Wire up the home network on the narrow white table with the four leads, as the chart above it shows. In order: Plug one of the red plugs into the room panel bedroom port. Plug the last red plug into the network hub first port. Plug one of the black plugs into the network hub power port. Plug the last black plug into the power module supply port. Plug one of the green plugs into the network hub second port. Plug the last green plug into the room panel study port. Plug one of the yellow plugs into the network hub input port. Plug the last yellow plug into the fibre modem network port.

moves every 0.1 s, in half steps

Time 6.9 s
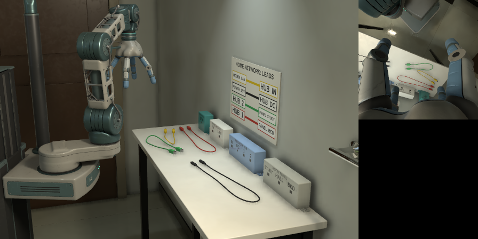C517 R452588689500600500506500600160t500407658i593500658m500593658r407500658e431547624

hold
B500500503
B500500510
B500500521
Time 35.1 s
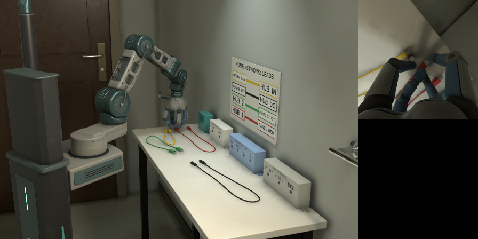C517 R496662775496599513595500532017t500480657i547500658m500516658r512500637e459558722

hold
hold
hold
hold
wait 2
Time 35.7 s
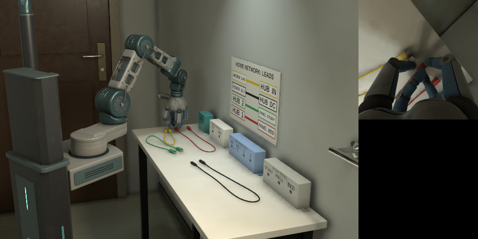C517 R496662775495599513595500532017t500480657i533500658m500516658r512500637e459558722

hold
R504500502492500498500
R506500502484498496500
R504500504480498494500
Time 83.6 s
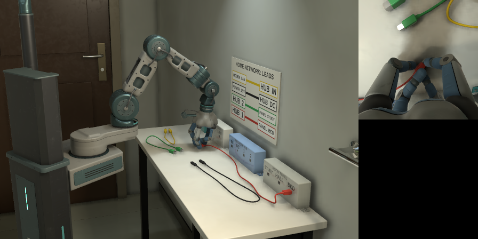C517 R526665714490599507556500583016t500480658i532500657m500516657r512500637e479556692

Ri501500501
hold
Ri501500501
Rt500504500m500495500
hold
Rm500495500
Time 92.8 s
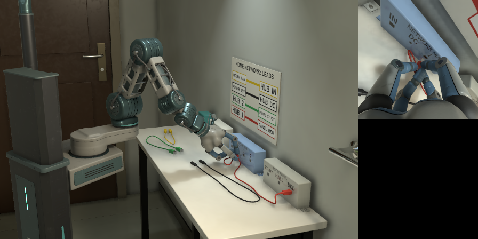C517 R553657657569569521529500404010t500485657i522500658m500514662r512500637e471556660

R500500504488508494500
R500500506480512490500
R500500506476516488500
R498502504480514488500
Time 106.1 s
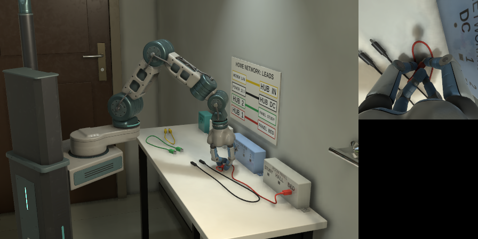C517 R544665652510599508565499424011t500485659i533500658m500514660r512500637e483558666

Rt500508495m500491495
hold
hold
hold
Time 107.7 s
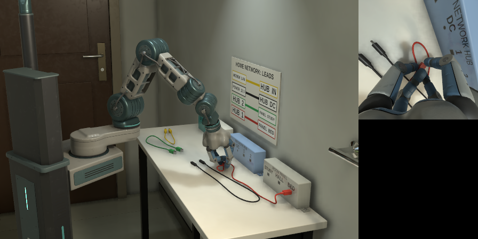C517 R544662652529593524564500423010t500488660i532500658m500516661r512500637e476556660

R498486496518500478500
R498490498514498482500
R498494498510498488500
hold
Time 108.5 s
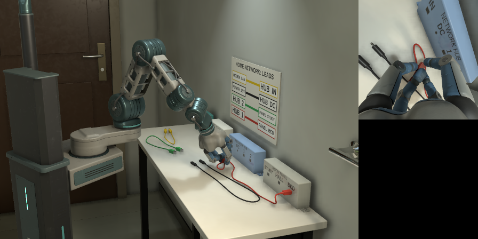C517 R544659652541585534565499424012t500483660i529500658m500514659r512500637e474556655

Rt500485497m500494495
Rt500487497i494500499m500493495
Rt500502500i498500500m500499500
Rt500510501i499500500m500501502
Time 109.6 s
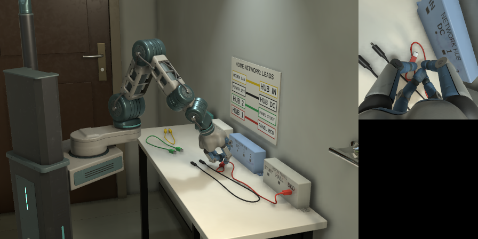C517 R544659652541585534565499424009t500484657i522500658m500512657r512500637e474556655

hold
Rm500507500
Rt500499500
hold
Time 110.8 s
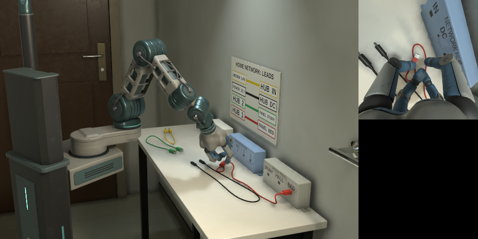C517 R543659653536586536570500429021t500480657i533500658m500520657r512500637e475556655

R496500516494470506500
R498500516494472504500
R498498512496480504500
R498498506498490502500
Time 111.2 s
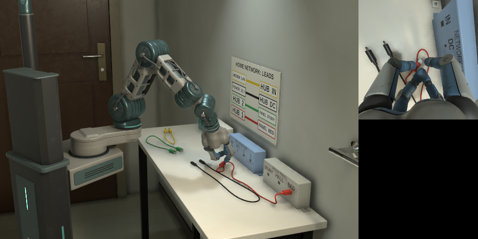C517 R543659656527588538582500443021t500480657i533500658m500520657r512500637e477557655

R500500502
hold
hold
Rt500502500i489500500m500498500
hold
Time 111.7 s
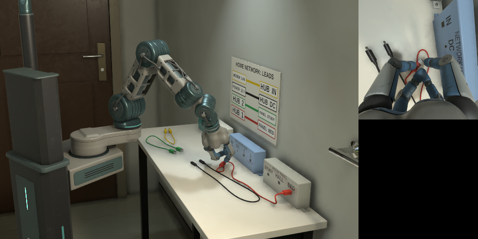C517 R543659656527588538582500443019t500481657i529500658m500519657r512500637e477557655

hold
hold
hold
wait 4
R498504500504498492500
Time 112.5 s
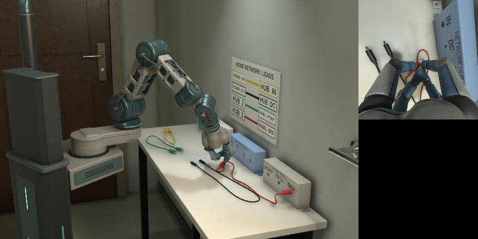C517 R543659656527588538582500443017t500482657i522500658m500518657r512500637e477557655

R496508498510496482500
R494512496514496474500
R494514496516496472500
R496514498514496476500
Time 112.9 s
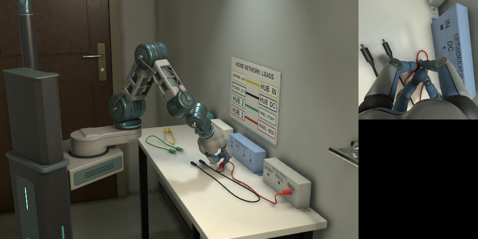C517 R542661656540579547583491445017t500482657i522500658m500518657r512500637e477559648

R498514498510496482500
R498514498506498490500
R498514500
R500512500
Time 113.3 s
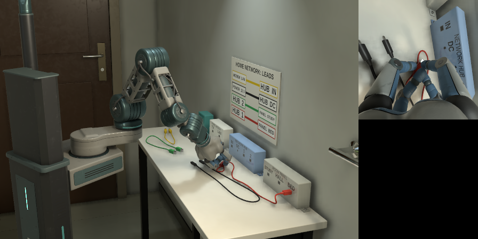C517 R542664656545573552583487446017t500482657i522500658m500518657r512500637e478562642

R500510500
hold
hold
R500502500t500500501
hold
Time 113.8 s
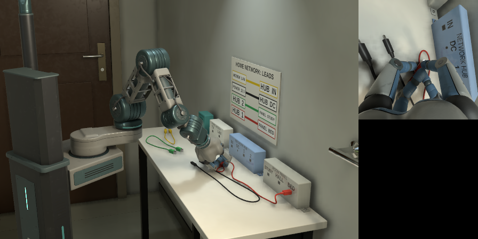C517 R542665656545573552583487446016t500483657i522500658m500518657r512500637e478563641

Rt500502501m500495500
Rt500503501
Rt500504500m500495500
Rm500495500
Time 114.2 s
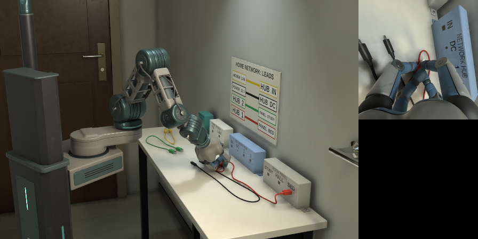C517 R542665656545572552583487446012t500485659i522500658m500516659r512500637e478563641

Rt500503498m500495500
Rt500502497
Rt500501497m500492497
Rt500501497m500489495
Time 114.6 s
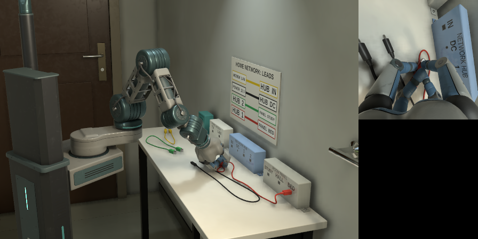C517 R542665656545573552583487446011t500484657i522500658m500514660r512500637e478563641

Rt500501498
Rt500502499m500490495
Rt500503501
Rt500505502m500493496
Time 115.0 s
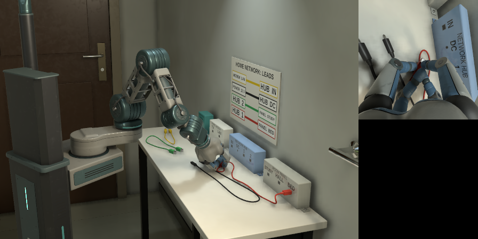C517 R542665656545573552583487446010t500483657i522500658m500513659r512500637e478563641

Rt500507501
hold
Rt500500498m500496497
Rt500495498m500495497
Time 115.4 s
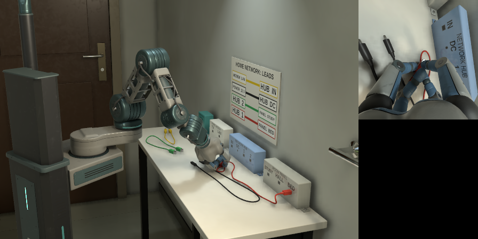C517 R542665656545573552583487446011t500484658i522500658m500515659r512500637e478563641

R502502500t500497495m500490494
R500498500500500504500t500498495m500488493
R500490500502502508500t500502497m500488493
R502480500502502512500t500506500
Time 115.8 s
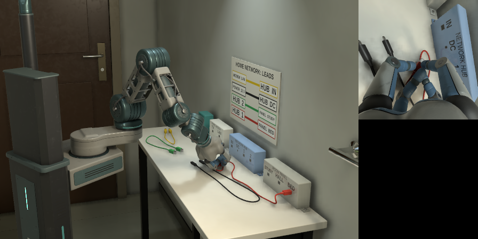C517 R542664656543574552583491445011t500480655i522500658m500510656r512500637e478562642

R502474500504500516500t500509502m500492497
R502476500504500516500i500500499m500493499
R502482498502500512500m500494500
Rm500493499
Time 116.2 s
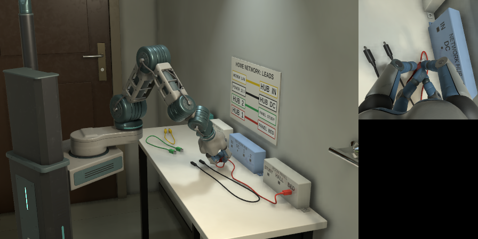C517 R542659656535577553583500445011t500483659i522500657m500513659r512500637e479560644

Rm500492497
R500500500
hold
hold
R500498500502504500500
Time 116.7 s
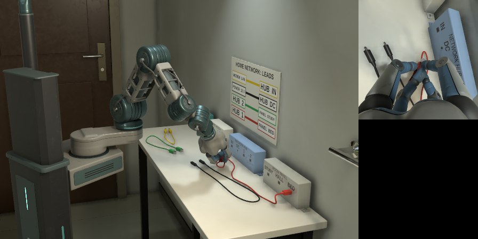C517 R542659656535577553583500445011t500484659i522500657m500513660r512500637e479560644

R502496500502510500500
R502494500502518500500
R502494500500524498500
R502492500500530498500
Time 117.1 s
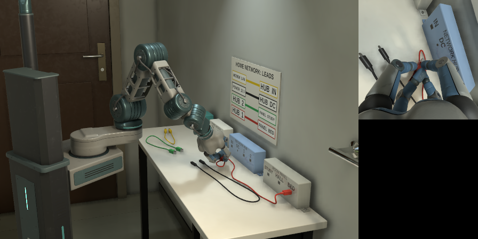C517 R543658655543576548574500433011t500484659i522500657m500513660r512500637e476558646

R504490500502534498500
R506492502502536498500
R508492502502534498500
R512494504500534498500
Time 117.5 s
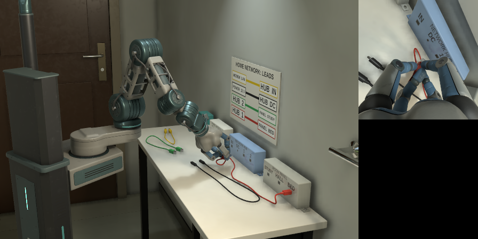C517 R544656655554575538557501418011t500484659i522500657m500513660r512500637e471555653

R518496506500534498500
R522498506500532498500
R524500506500528498500
R524502508500520498500
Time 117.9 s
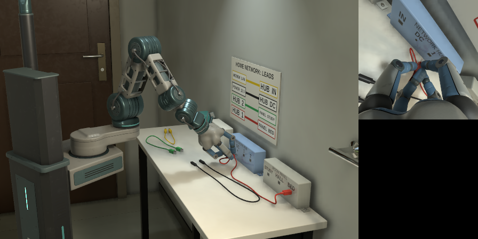C517 R550656656563574524534500406011t500484659i522500657m500513660r512500637e470554660

R522504508500514500500
R518504506
R512502504
hold
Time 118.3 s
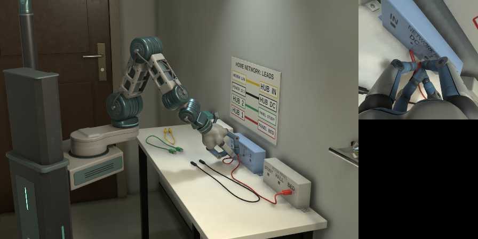C517 R553657658564574521530501405011t500484659i522500657m500513660r512500637e471554663

hold
R502500498504500490500
R506500498506500484500
R508500496504500486500
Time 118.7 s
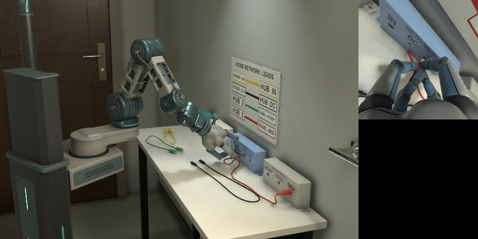C517 R554657657569569522530501405011t500484659i522500657m500513660r512500637e472555660

R508500502502498494500
R508500504
R508500502
R506500500
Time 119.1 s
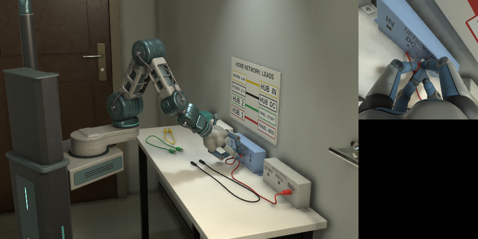C517 R556657658570568524531501405010t500484659i522500657m500513660r512500637e473556659

R506502500
R508504500
R508504500
R504504500
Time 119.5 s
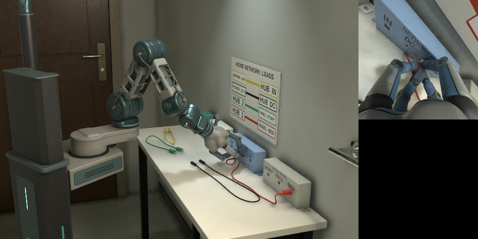C517 R557657657570568524531501405010t500483659i522500657m500513660r512500637e474557658

R500504498
R502502498
R502498500
R502496502
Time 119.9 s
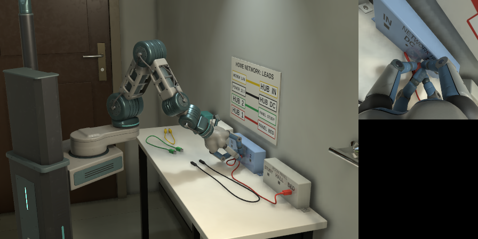C517 R557657657570568523531501405010t500483659i522500657m500513660r512500637e475557658

R502498504
hold
R504498504500500498500
R504500504502500494500
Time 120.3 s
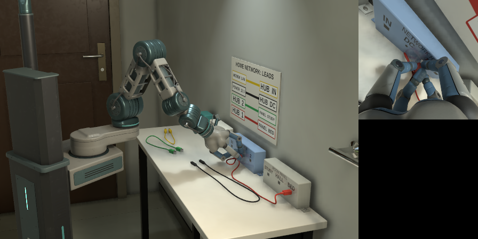C517 R557657658571567523531501405010t500483659i522500657m500513660r512500637e474557658

R504502502504500492500
R504502500502500494500
hold
R502498502500500498500
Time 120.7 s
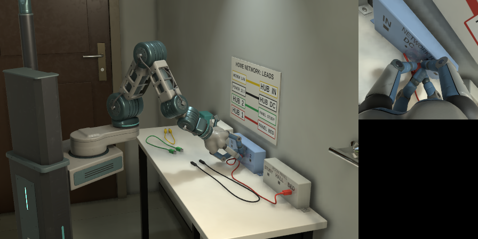C517 R557657658573564524531501405010t500483659i522500657m500513660r512500637e475558656

hold
hold
Ri500500501m500495496
Rt500507497m500493495
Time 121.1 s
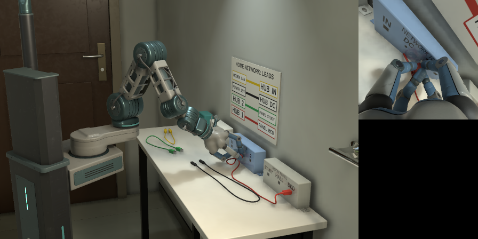C517 R557657658573564524531501405011t500484659i522500657m500513659r512500637e475558656

Rt500510495m500492494
Rt500511494m500487492
R502500500t500512494m500483490
Rt500512494m500480489
hold
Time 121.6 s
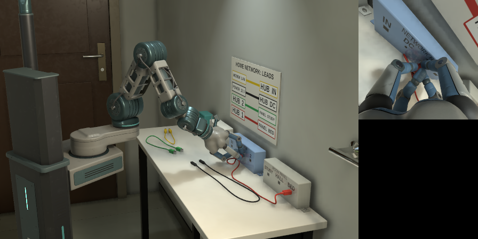C517 R557657658573564524531501405009t500486657i522500658m500514658r512500637e475558656

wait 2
R504500502
R508500502
R508500502
Rt500501500m500495499
Rm500491498
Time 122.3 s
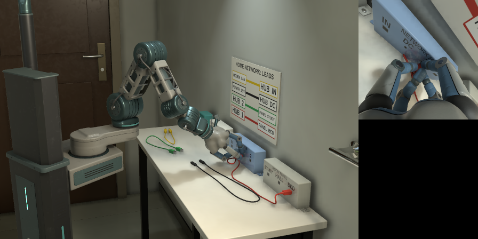C517 R558657658573564524531501405009t500486657i522500658m500514658r512500637e475558657

Rm500487497
Rt500504499m500486496
Rt500507498m500483493
Rt500510497m500481490
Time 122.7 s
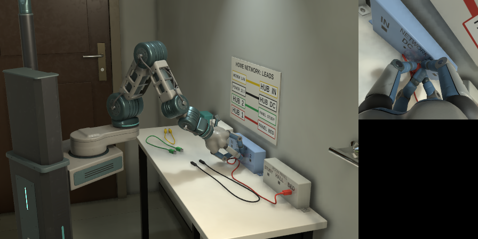C517 R558657658573564524531501405010t500483659i522500658m500512660r512500637e475558657

Rt500514494m500484491
Rt500490499m500507501
Rt500484498m500511501
Rt500486496m500510500
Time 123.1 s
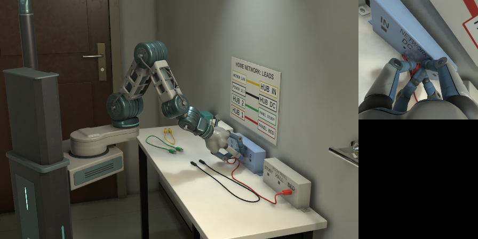C517 R558657658573564524531501405014t500480659i522500658m500513660r512500637e476558657

Rt500493499
Rt500504501m500500499
Rt500508502m500498499
Rt500509501m500498498
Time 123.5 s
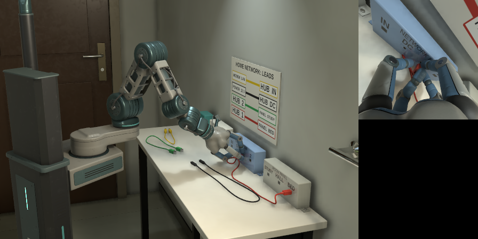C517 R559657658573564524531501405028t500473658i522500658m500521660r512500637e476558657

hold
Rt500503499m500500498
Rt500502499
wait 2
R496500498
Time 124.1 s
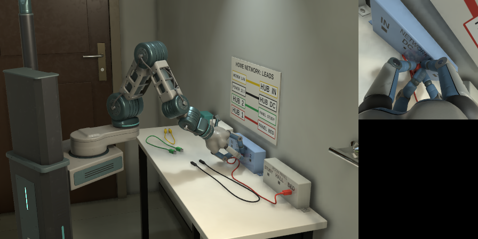C517 R558657658573564524531501405021t500480657i522500658m500520658r512500637e476558657

R490498498
R484500496
R480502496
R482504494
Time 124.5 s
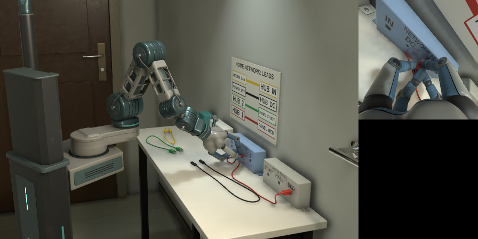C517 R555657657573564524531501405021t500480657i522500658m500520658r512500637e474558656

R486504496
hold
hold
R498500500
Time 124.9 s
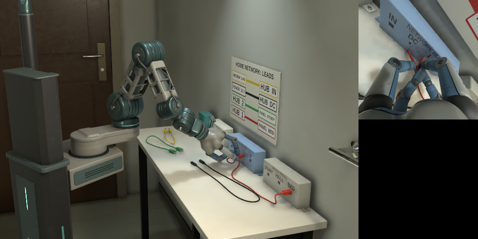C517 R554658657573564524531501405021t500480657i522500658m500520658r512500637e474558655

hold
R500500500t500511500m500488499
Rt500514498m500487498
Rt500512498m500487497
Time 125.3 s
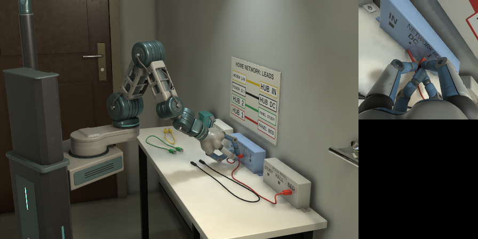C517 R553658657573564524531501405011t500485658i522500658m500515657r512500637e473558655

hold
Rt500508497m500489495
Rt500511495m500484492
Rt500514493m500480489
Rt500517491m500479487
Rt500520488m500478486
Rt500522485
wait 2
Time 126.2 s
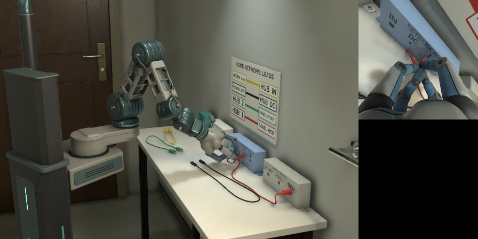C517 R553658657573564524531501405001t500491658i522500658m500511657r512500637e473558655

R506500502
R510498502
R516498506
R522498508
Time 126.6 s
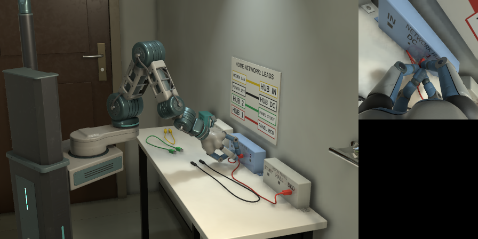C517 R554658657573564524531501405001t500491657i522500658m500511657r512500637e474558656

R526496510t500503498m500492497
R530496512t500505497m500487494
R534498512t500508495m500483492
R536496508t500512494m500482491
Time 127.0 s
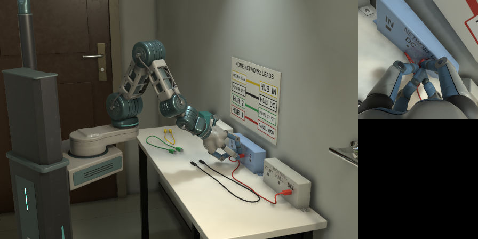C517 R556657658572565524531502405001t500489657i522500658m500510657r512500637e475558657

R540498511500498498500t500516492m500481490
R544498513t500520491m500480489
R546498513
R546498511500500494500
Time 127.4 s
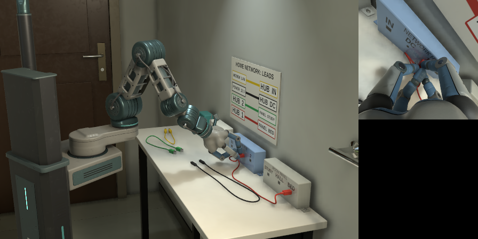C517 R556657658571566525531502405001t500491658i522500658m500510657r512500637e475557657

R508506500500500500500
hold
Rt500504497m500493496
R512504504500500500500t500506495m500488492
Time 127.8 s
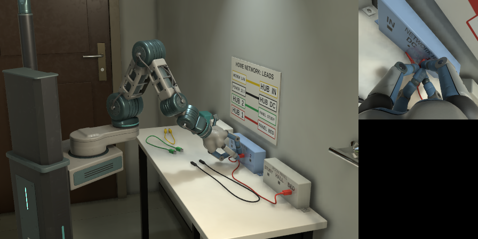C517 R555657658570567525531503405001t500490658i522500658m500511658r512500637e474557657

R514504504t500508492m500484490
R508502502t500512491m500480488
Rt500515490m500479487
R502500504t500519489
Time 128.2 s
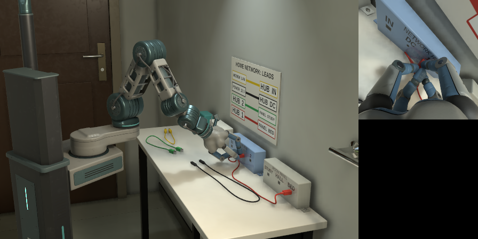C517 R556657658570567525531503405001t500489656i522500658m500509656r512500637e475557657

hold
hold
R500502502500500498500
R500502500500500496500
